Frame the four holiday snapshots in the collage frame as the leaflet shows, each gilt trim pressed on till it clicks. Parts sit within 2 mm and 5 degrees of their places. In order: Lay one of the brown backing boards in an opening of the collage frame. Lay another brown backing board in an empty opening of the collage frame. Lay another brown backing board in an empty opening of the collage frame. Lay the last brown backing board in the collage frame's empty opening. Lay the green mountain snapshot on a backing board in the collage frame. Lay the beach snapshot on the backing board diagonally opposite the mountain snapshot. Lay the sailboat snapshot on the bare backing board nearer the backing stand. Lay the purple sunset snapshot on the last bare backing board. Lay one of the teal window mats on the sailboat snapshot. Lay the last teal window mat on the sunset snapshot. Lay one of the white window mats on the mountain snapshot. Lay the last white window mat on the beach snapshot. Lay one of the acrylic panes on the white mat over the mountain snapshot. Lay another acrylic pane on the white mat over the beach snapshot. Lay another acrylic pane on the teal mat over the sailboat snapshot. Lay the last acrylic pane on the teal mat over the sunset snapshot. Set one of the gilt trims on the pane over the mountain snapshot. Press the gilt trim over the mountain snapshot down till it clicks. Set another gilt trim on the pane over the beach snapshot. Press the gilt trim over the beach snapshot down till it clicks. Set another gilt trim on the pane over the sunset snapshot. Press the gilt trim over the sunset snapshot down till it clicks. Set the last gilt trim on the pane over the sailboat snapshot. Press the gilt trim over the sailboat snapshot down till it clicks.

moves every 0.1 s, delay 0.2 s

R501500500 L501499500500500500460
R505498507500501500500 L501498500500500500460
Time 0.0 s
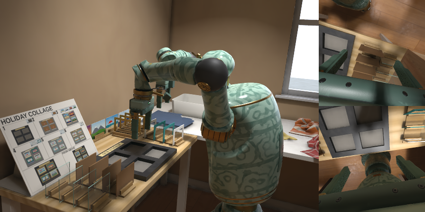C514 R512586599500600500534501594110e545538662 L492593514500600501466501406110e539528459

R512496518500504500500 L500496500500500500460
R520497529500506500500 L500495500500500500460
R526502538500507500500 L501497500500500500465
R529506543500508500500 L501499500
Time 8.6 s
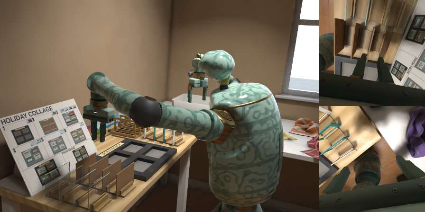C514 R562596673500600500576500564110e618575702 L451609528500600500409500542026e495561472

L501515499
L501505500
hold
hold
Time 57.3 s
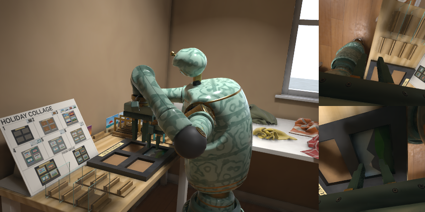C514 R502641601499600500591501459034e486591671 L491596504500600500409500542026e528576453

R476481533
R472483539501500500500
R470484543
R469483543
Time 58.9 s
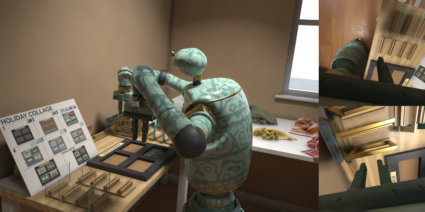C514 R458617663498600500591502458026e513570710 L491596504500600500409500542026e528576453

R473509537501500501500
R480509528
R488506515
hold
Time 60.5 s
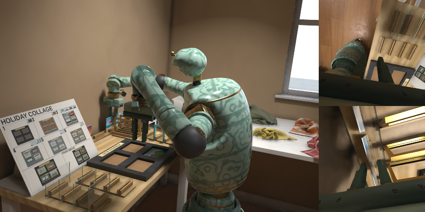C514 R441632685497600501590503457026e511577709 L491596504500600500409500542026e528576453

hold
hold
R501497500
R501485500
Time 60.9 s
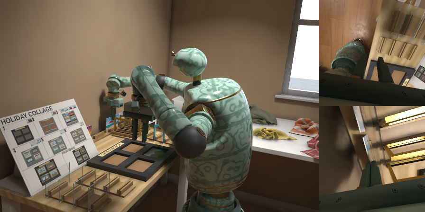C514 R441632685497600501590503457001e511577709 L491596504500600500409500542026e528576453

R501470500
R502461499
R503458497
R504458490500500499500
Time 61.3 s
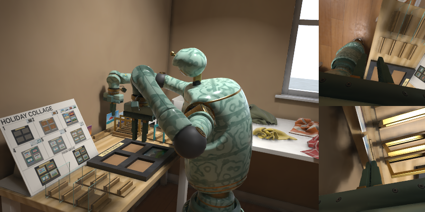C514 R441624685497600501590503457001e511574709 L491596504500600500409500542026e528576453

R505460481500500498500
R507468467499500496500
R509478456499500494500
R510489448499500493500
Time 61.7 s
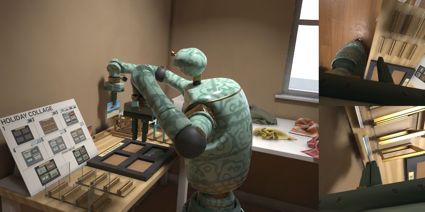C514 R443607679498600501590502457001e510565706 L491596504500600500409500542026e528576453

R511496444498500493500
R511499443497499493500
R511500443498499493500
R511500443498500493500e478506471
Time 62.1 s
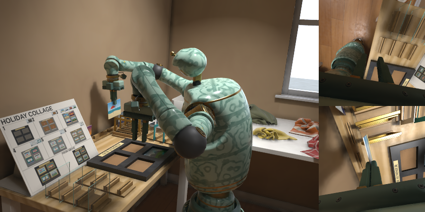C514 R447603657508600499590492458001e504560698 L491596504500600500409500542026e528576453

R511500443498500493500e479507469
R511500443497499493500
R511499443497499493500
R512500443497500493500
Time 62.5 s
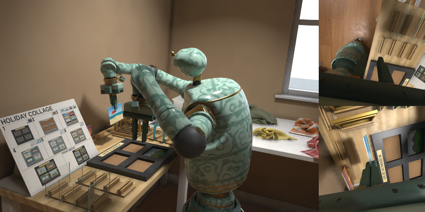C514 R451603634518598496589482459001e495562686 L491596504500600500409500542026e528576453

R511501444498500493500
R511506444498500494500
R510513446498500494500
R510522449497499494500
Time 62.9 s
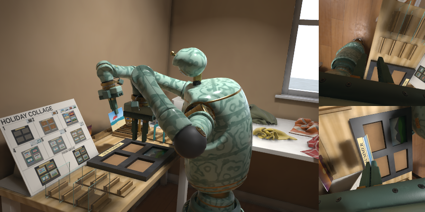C514 R456604610528596494587471460001e488563669 L491596504500600500409500542026e528576453

R509529453497499494500
R508536457498500495500
R507539462498500496500
R506535469498500497500
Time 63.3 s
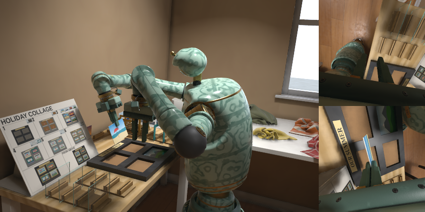C514 R459614589537592491584462462001e483570652 L491596504500600500409500542026e528576453

R505528476499500498500
R502516487
R501506496
R500500500
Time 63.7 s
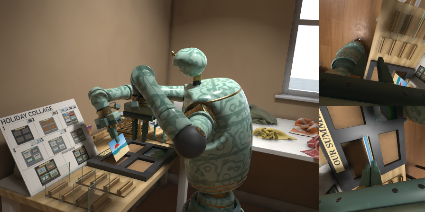C514 R462627577542590490583458462001e483579640 L491596504500600500409500542026e528576453

hold
hold
R501501499499500500500
R501504499
R501506498
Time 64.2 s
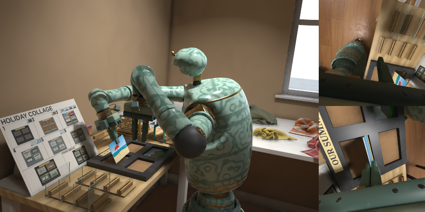C514 R462628576541590490583458462001e483580639 L491596504500600500409500542026e528576453

R501506497
R501504497
R501503498499500500500
R503505500497501501500e499511509
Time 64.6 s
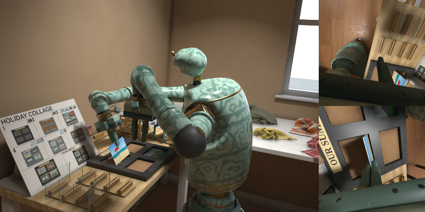C514 R462630575542590489583458463001e483582638 L491596504500600500409500542026e528576453

R504507501495502502500
R504506502495503503500
R503503501496502502525
R502501501498501501500
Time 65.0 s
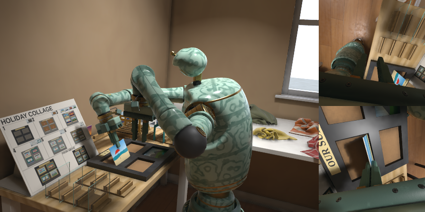C514 R463632575540590486583457463001e483586641 L491596504500600500409500542026e528576453

hold
hold
R500500501
R495503503501501502500
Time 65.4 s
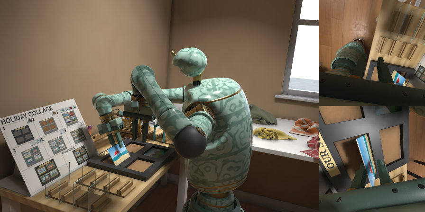C514 R464633575538591482583458463026e483588645 L491596504500600500409500542026e528576453

R490506506502501505500
R485508508502500506500
R484510508502500505500
R487513506503500505500
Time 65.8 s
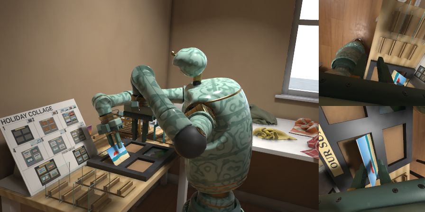C514 R461635577535592483584461462026e483588646 L491596504500600500409500542026e528576453

R491515504503500506500
R494515503502500506500
R495515503502500506500
R492509504503500506500
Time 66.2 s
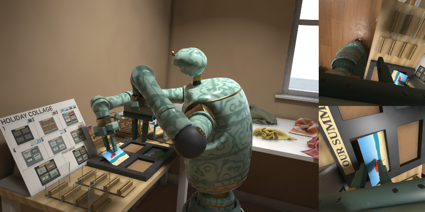C514 R456640579528595486586469461026e483588645 L491596504500600500409500542026e528576453

R488503505503500506500
R491499504
hold
hold
